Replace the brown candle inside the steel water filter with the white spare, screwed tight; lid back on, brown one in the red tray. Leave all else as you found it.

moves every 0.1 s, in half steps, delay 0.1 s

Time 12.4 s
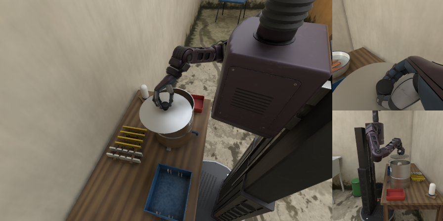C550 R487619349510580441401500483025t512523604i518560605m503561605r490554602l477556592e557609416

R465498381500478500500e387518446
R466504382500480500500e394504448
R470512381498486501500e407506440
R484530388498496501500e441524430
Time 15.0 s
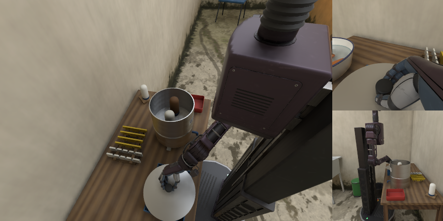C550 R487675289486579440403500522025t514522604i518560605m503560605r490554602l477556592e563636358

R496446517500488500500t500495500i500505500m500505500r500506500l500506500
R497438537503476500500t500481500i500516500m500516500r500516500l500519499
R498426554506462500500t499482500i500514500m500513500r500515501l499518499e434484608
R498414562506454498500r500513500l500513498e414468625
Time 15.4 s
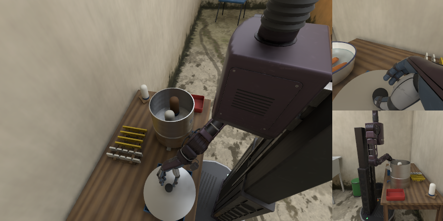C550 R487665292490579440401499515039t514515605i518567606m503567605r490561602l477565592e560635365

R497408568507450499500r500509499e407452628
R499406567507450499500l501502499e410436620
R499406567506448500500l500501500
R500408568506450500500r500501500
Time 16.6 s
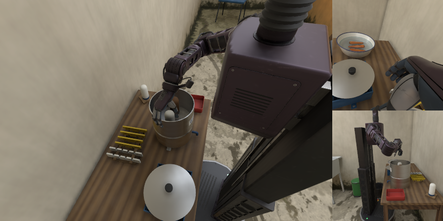C550 R491627342519593469416500446062t513502604i518577606m503576605r490577602l477578591e540596422

R519514607526504515500
R518514608526504515500
R518514608526504515500
R517514601524506513500
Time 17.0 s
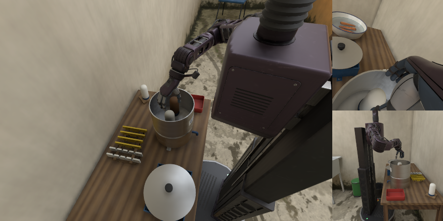C550 R494630364509599485414500449062t513502604i518577606m503576605r490577602l477578591e558586430

R514510582520504512500
R511508559515502508500
R505504530508502504500
hold
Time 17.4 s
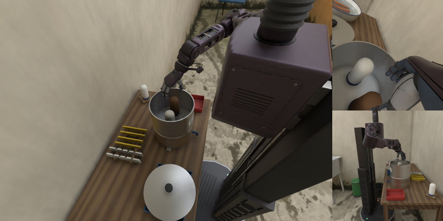C550 R497632382500600498413499451062t513502604i518577606m503576605r490577602l477578591e571579431

hold
hold
R497516497500506500500
R497534497500512500500t500504500i500496500m501497500r500496500l500497501
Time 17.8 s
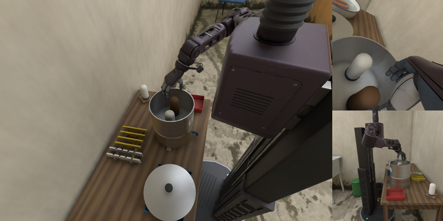C550 R497633383500600500412500452062t513502604i518577606m503576605r490577602l477578591e572579431

R497550497500518500500t500510500
R496554498500522500500t500503500r500497500
R497552500500522500500t500511500i500495500m500496500
R499546498500522500500t500498500i500500499m499500500
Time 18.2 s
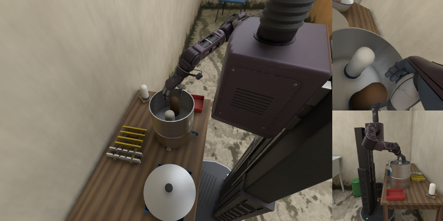C550 R497641383500600500408500461052t513508604i518573606m504573605r490574602l477575592e572584430

R500540497502520499500i500501500m500501500e499524490
R500534497502518499500t500494500e499520493
R499520498500512500500
R499508498t500499500
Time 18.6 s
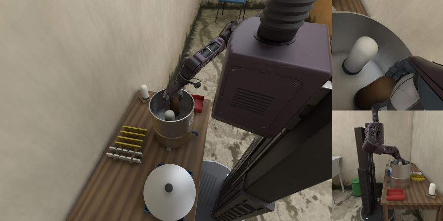C550 R497649383500600500403500474054t513507604i518573605m503573605r490574602l477575592e572589428

hold
Rt500506500i500495500m500494500r500494500l500495500
Rt500503500i500499500m500499500r500495500
Rt500514499i500494500m500496500r500495500l500495500
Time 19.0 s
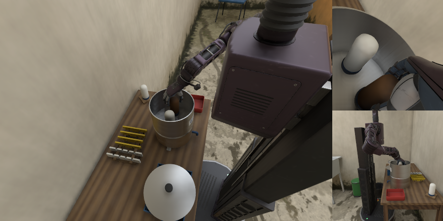C550 R497650383500600499403500477053t513506605i518572606m504572605r490572602l477574592e572590427

Rt500504500m500495500r500495500l500495500
Rt500499500r500495500l500495500
Ri500500499m500495500r500496500
Rt500513498i500494499m500498499
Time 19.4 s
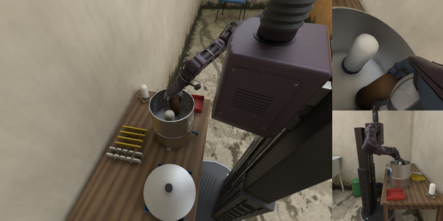C550 R497650383500600499403500477044t513511605i518568606m504568605r490565602l477567592e572590427

Rt502527494i499488498m500496499
Rt503537489i499483497m500493498r500499500
Rt503534489i499483497m500492498
Rt503534489i499480496m500489497r500497500l500497500
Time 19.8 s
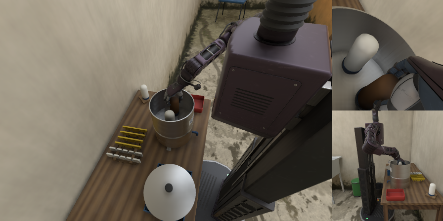C550 R497650383500600499403500477041t513514604i518567605m503567605r490563602l477565592e572590427

Rt503533489
Rt503531491i499481497m500489498l500498500
Rt502528492i500483497m501491498
R496500498501492502500t502524494i500486498m501492499
R496500498501480502500t501522495i500488498m501493499
R497500497502460499500t501520496m500494499
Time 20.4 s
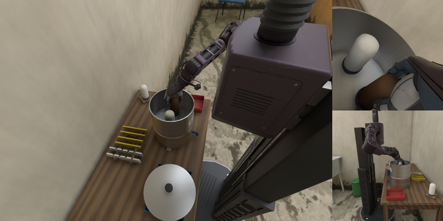C550 R497650383500600500403500475041t513514604i518567605m503567605r490561602l477563592e572589427

R499500496500440497500t499518497i499489499
R500500497499424498500t496518497
R500500500500412500500t494520495i500488498e453456519
R498500501501406502500t491520495i500487498m502493499r500497499
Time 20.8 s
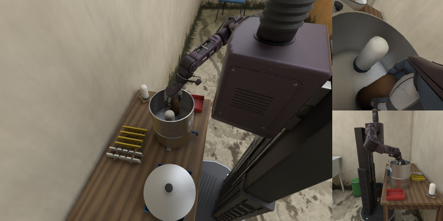C550 R497650383501600500418501443040t519514605i517567605m502567605r490561602l477563592e568584430

R498500501500394500500t490521495
R498500501500386500500t490523494i500486498m502492498
R496498501497380500500t493524494
R493498501500380500500e405504486
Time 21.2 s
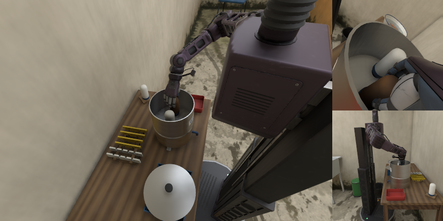C550 R498650383500600501472501404040t514514605i518566605m503568606r489561602l477563592e556581431

R492498499500380500500t496524494e392492481
R493498498500378500500t496523494i499488498r501497500e381466477
R493500495500380500500e375444470
R493498495502380499500i499489498e369428456
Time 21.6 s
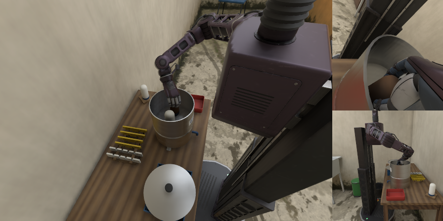C550 R498650384499600500550500414040t513514605i518566605m504568605r489561602l477563592e537579428

R493498495502380499500e373424442
R495498494502380499500r500496499e385430432
R496498495501380502500i499488498e405440431
R498498494501380502500e419450429
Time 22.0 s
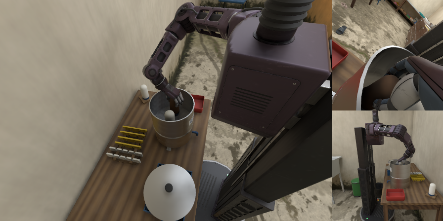C550 R497650385500600500597500476040t514514605i518566605m504568605r490561602l477563592e513565418

R498498494502380499500e433460433
R499498493502380499500
R500500494502378499500e459472448
R502498493500384500500t497518496i499491499m500493499r501497499
